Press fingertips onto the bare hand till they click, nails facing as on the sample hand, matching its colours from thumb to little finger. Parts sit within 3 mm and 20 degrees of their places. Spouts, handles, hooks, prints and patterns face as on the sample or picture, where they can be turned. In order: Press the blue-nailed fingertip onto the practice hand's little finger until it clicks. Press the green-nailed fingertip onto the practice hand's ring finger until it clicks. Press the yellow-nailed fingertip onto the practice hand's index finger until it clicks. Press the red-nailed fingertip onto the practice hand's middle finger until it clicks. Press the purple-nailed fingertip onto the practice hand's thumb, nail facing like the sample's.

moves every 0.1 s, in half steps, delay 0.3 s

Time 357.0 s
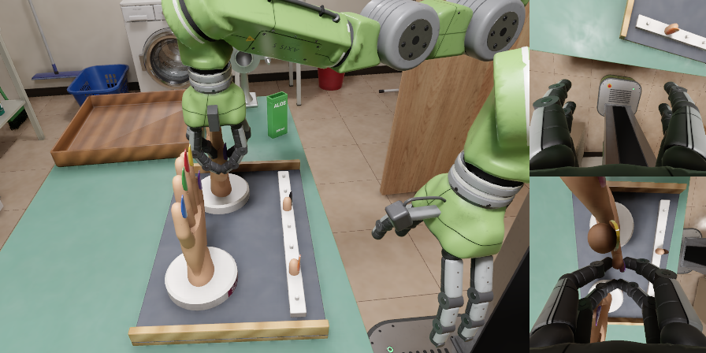C536 R483589380498598517600500509011t519487645i518514646m482504646r482494645e553544398 L548597324486599509478488597126t518574647i518426647m482426647r482574647e627568322

R509506505498462499500
R509506505498462499500
R509506505501464498500
R507506504501468498500
R507506504498474499500
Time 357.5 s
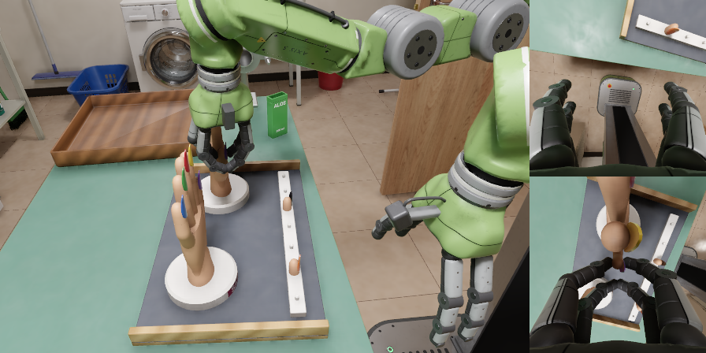C536 R484589381493598516593501536011t519487645i518514645m482504646r482494645e556548399 L548597324486599509478488597126t518574647i518426647m482426647r482574647e627568322

R505506503498480499500
hold
R503506502501494498500
hold
hold
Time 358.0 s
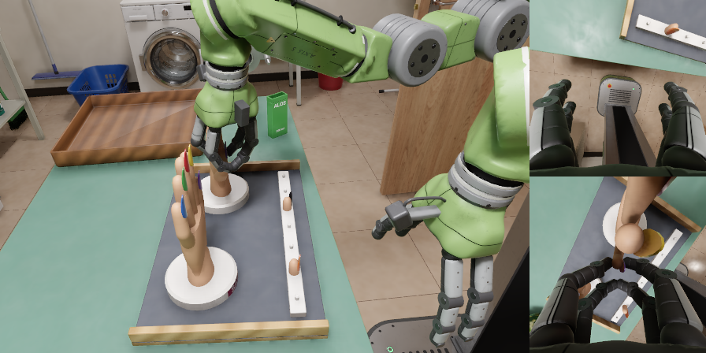C536 R485589381489598514583501556011t519487645i518514646m482504646r482494645e559552401 L548597324486599509478488597126t518574647i518426647m482426647r482574647e627568322

R502504501498500499500t499517492i501474487m500475485r500524486
R502502501t500506498i500491497m500491496r500509496
R502500501t500499500i500500501m500501500r500499500
R502498501t500499500i500501500m500501500r500499500
Rt500498500i500501500m500501500r500499500
R503496502t500498499i500501499m500502499r500498499
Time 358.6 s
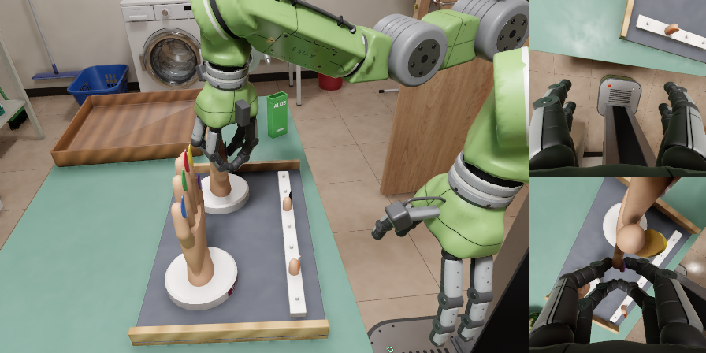C536 R485589381490598514583501556012t519487645i518515646m482504646r482494645e559552401 L548597324486599509478488597126t518574647i518426647m482426647r482574647e627568322

R503484502500502500500t500494500i500505500m500507500r500493500
R502470501t500491501i500509500m500515500r500487501
R502456501499500502500t500493501i500507500r500488501
R504450500500500504500t500497501i500502501
R516450500500500509500t500501500i500499500m500505500r500496500
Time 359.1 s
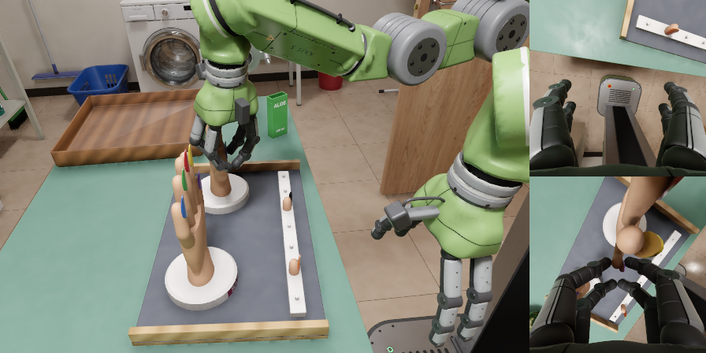C536 R485588381490599514583500556019t519483645i518518646m482508646r482490645e559551401 L548597324486599509478488597126t518574647i518426647m482426647r482574647e627568322

R532458500499500513500
R552470501499500518500i500499500
R566480505499500522500
R579490510498500524500e596532529 Le498502499
R585494515498500524500e603536537
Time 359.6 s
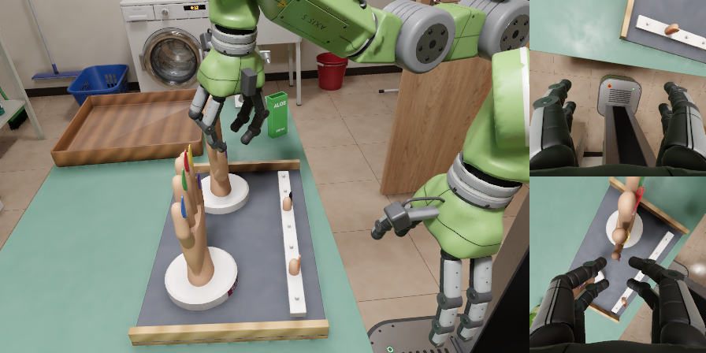C536 R487577381484598513583506556030t519477646i518523646m482522646r482478646e562547401 L548597324486599509478488597126t518574647i518426647m482426647r482574647e627568322

R583496519498500524500
R576500520500500525500
R564500517499500522500
R553504516499500518500
R537504512499500513500
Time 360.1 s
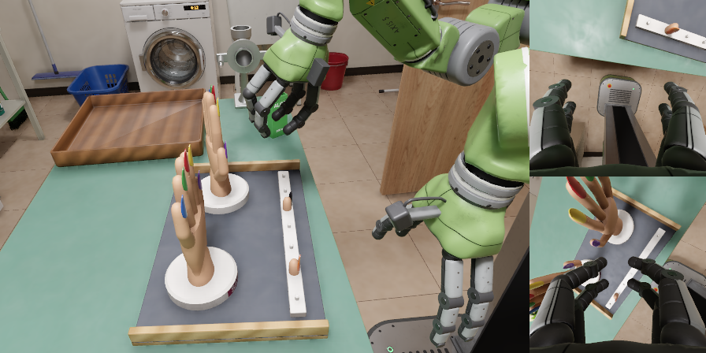C536 R506573384463592511579525556029t519478646i518523647m482522646r482478646e586557409 L549597324486599509478488597126t518574647i518426647m482426647r482574647e627569322

R523502508500502509500
R511502504
R505502503502500501500
R502500501
hold
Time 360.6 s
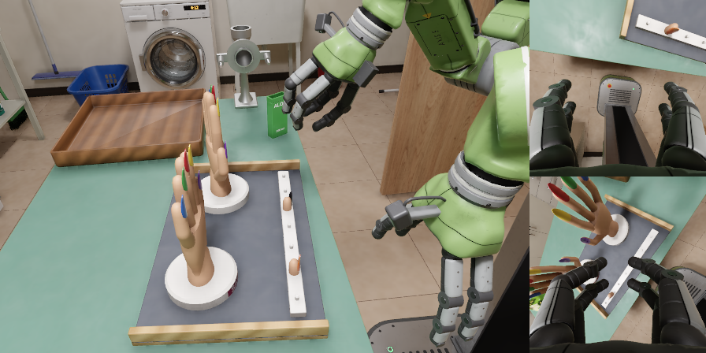C536 R518573387448585510574538555029t519478646i518523647m482522646r482478646e601565417 L549597324486599509478488597126t518574647i518426647m482426647r482574647e627569322

hold
hold
hold
hold
hold
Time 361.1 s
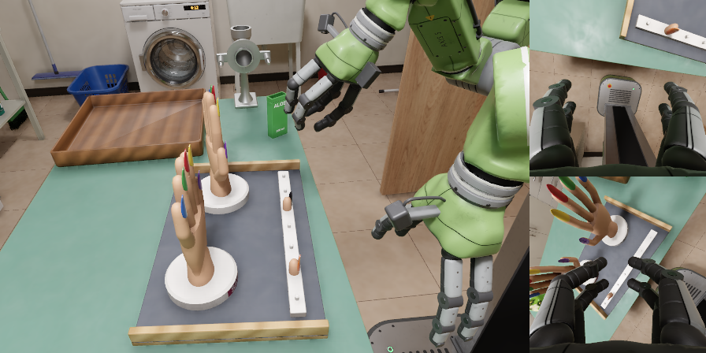C536 R518574388448585511574538556029t519478646i518523647m482522646r482478646e602565417 L548597324486599509478488597126t518574647i518426647m482426647r482574647e627569322

hold
hold
hold
hold
hold
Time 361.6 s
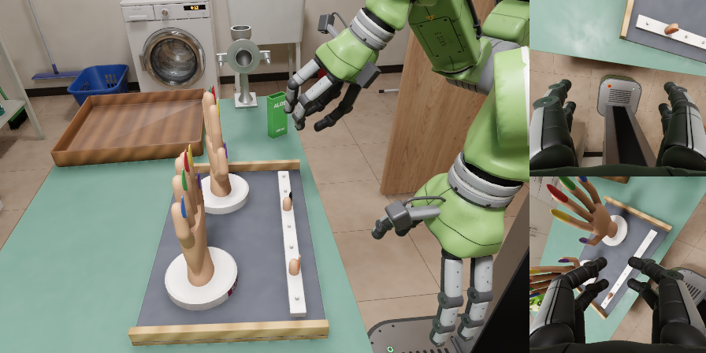C536 R518574388448585511574538556029t519478646i518523647m482522646r482478646e602565417 L548597324486599509478488597126t518574647i518426647m482426647r482574647e627569322

done
